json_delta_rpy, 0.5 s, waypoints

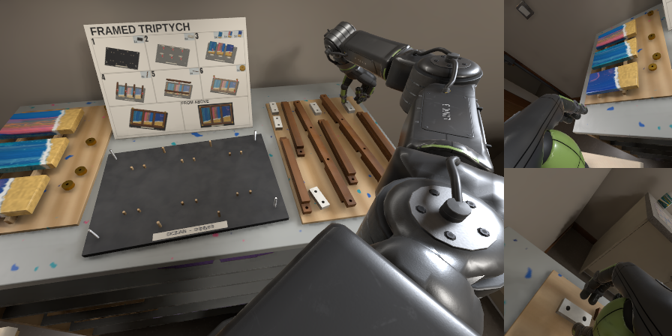R 364 -738 46, 0 0 -100, -53 -85 0, 32, tips 15 24 124, 23 70 125, 6 71 125, -10 40 66, -22 39 60. L 438 272 215, 1 0 -100, -100 0 -1, 96, tips 15 12 123, 21 -106 124, 4 -106 125, -13 -107 122, -28 -104 102. Base. Head -41 50. Camera 79 -52 491, 48 -42 -77, -66 -75 0

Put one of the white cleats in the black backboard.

{"right": {"position": {"x": -0.4, "y": 1.3, "z": -25.8}, "thumb": {"thumb_x": 0.0, "thumb_y": -0.1, "thumb_z": 0.0}, "index": {"index_x": 0.0, "index_y": 0.1, "index_z": 0.0}, "middle": {"middle_x": 0.0, "middle_y": 0.1, "middle_z": 0.0}, "ring": {"ring_x": -0.1, "ring_y": 0.0, "ring_z": 0.0}, "little": {"little_x": 0.3, "little_y": -0.1, "little_z": 0.4}}, "left": {"position": {"x": -0.3, "y": 0.7, "z": 0.0}, "rotation": {"roll": -0.1, "pitch": 0.0, "yaw": 0.0}}, "head": {"pan": 0.1, "tilt": 0.0}}
